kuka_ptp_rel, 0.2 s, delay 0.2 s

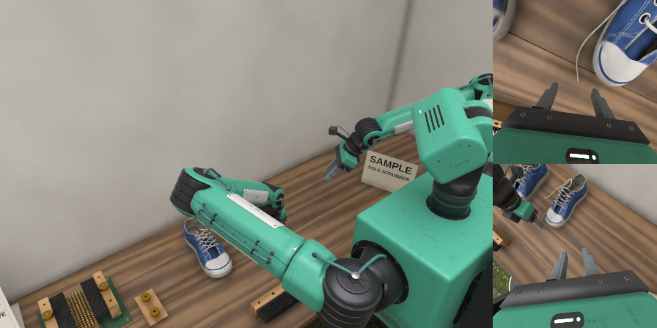R joints 113 58 -123 125 -99 42 20, 541 -197 221, 36 40 -84, 75 -66 1, 30. L joints 99 16 -128 98 -80 53 89, 532 53 48, -7 -3 -100, 26 -96 1, 66. Torso joints 639. Base. Camera -200 650 1073, 67 -46 -59, -58 -81 -3

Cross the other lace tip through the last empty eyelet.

R: PTP_REL {A1 -0.01, A2 0.03, A3 -0.01, A4 -0.05, A5 0.07, A6 -0.03, A7 -0.11}
L: PTP_REL {A1 -0.12, A2 -0.26, A3 0.00, A4 -0.28, A5 0.13, A6 0.13, A7 0.42}
